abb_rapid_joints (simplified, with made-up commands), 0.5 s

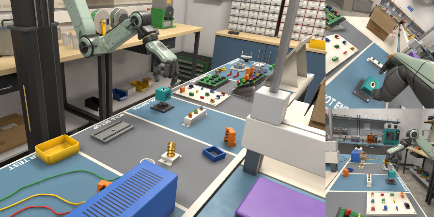R joints 17 22 103 1 -87 -2, 670 -156 1010, 0 0 -100, 97 -26 0, 36, tips 19 18 149, 19 94 150, 8 52 90, -13 48 80. Torso joints 728. Camera 1037 -1266 1412, -29 86 -41, 94 34 6
MoveAbsJ [16.9,21.5,102.9,1.1,-87.4,-1.8], v10, fine, tool0;
g_MoveTo 36.5;
Set_thumb [19.4,17.9,148.6];
Set_index [19.5,94.5,149.8];
Set_middle [7.9,52.3,89.7];
Set_ring [-13.3,48.4,80.1];
Set_torso [727.6];

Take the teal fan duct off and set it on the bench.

MoveAbsJ [17.0,18.4,99.3,1.1,-80.7,-2.0], v100, fine, tool0;
g_MoveTo 28.5;
Set_thumb [19.9,27.6,147.6];
Set_index [20.0,86.4,148.8];
Set_middle [7.9,52.3,88.3];
Set_ring [-13.3,48.4,78.1];
